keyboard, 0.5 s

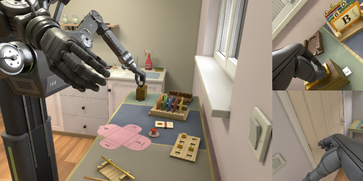R -59 88 362, 81 57 12, 16 -2 -99, 81, tips 13 -10 103, 18 89 104, 3 90 105, -11 90 102, -24 88 86. L 38 413 1272, 8 100 -1, -98 8 19, 6, tips 14 -26 105, 13 -51 106, 6 -38 54, -8 -35 48, -18 -35 44. Base. Camera 513, 0 34 94, 100 -1 0

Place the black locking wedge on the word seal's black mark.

L> d1 f1 s1 j1 x6
